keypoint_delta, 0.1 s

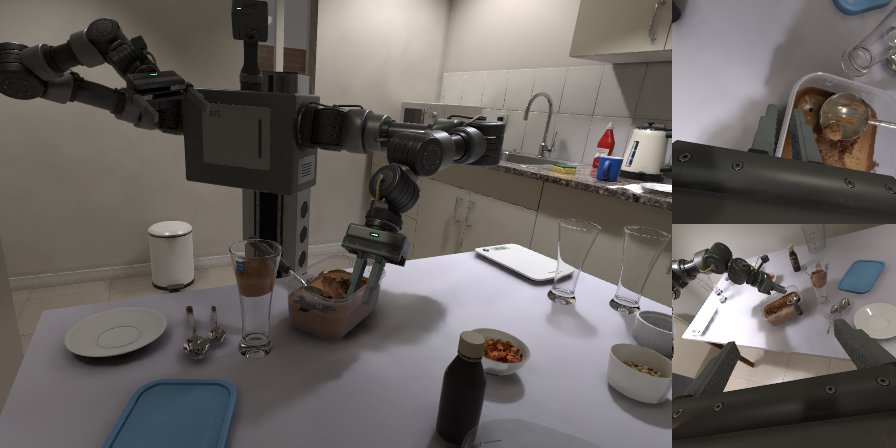R -331 42 897, 72 47 -51, -64 17 -74, 110. L 61 325 639, -28 82 -50, -88 0 48, 17. Camera 404, 2 29 96, 100 -6 0

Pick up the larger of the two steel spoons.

R480500493 L501492504491500505510501494
